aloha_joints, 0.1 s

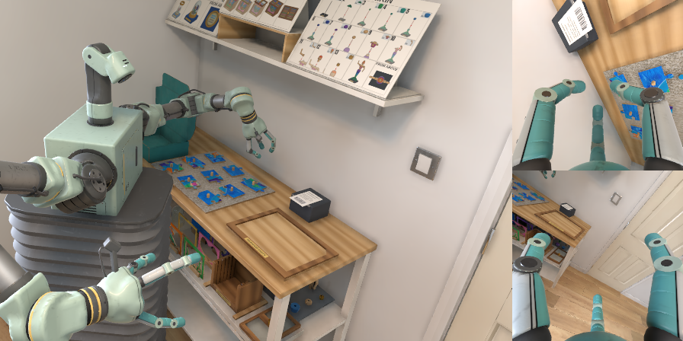R joints 29 129 -73 117 15 72 114, 303 -436 1144, 69 70 -19, 71 -70 2, 142, tips 0 -82 147, 71 41 147, -71 41 147. L joints 73 70 -54 119 -157 124 -139, 494 428 1060, 45 21 -87, -61 -63 -47, 43, tips 0 30 147, 25 -15 146, -26 -15 146. Torso joints 368. Base. Camera 401 -1065 1710, 5 89 -44, 99 1 12
[1.276, 1.216, -0.938, 2.068, -2.746, 2.157, -2.432, 0.30, 0.000, 0.030, 0.147, 0.025, -0.015, 0.146, -0.026, -0.015, 0.146, 0.510, 2.250, -1.276, 2.036, 0.256, 1.262, 1.983, 1.00, 0.000, -0.082, 0.147, 0.071, 0.041, 0.147, -0.071, 0.041, 0.147, 0.368, 0.000, 0.000, 0.000]

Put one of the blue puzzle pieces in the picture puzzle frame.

[1.251, 1.232, -0.931, 2.087, -2.737, 2.134, -2.412, 0.31, 0.000, 0.030, 0.147, 0.026, -0.015, 0.146, -0.026, -0.015, 0.146, 0.510, 2.250, -1.276, 2.036, 0.257, 1.262, 1.983, 1.00, 0.000, -0.082, 0.147, 0.071, 0.041, 0.147, -0.071, 0.041, 0.147, 0.368, 0.000, 0.000, 0.000]
